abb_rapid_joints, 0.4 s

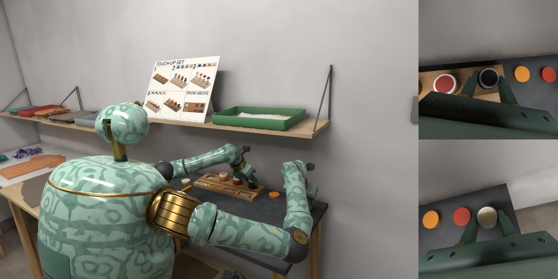R joints 64 48 -35 92 77 -96 -126, 670 -369 33, 56 -1 -83, -2 -100 0, 42. L joints 87 -16 -55 48 57 -92 -118, 697 -115 53, 54 -17 -83, -31 -95 -1, 43. Torso joints 203. Base. Camera -309 -704 613, 74 61 -28, 61 -79 -9
T_ROB_R: MoveAbsJ [64.3,47.9,-35.0,91.7,77.0,-96.2,-125.7], vmax, fine, tool0;
T_ROB_R: g_MoveTo 42.4;
T_ROB_L: MoveAbsJ [87.3,-16.0,-55.4,47.8,57.3,-91.6,-118.3], vmax, fine, tool0;
T_ROB_L: g_MoveTo 42.5;
Set_torso [203.3];
Set_base [0.0,0.0,0.0];

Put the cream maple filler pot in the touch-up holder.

T_ROB_R: MoveAbsJ [64.2,47.9,-35.0,91.7,77.0,-96.2,-125.7], vmax, fine, tool0;
T_ROB_R: g_MoveTo 32.7;
T_ROB_L: MoveAbsJ [86.6,-15.8,-55.8,48.0,56.7,-90.9,-118.3], vmax, fine, tool0;
T_ROB_L: g_MoveTo 33.1;
Set_base [-0.1,0.0,0.0];
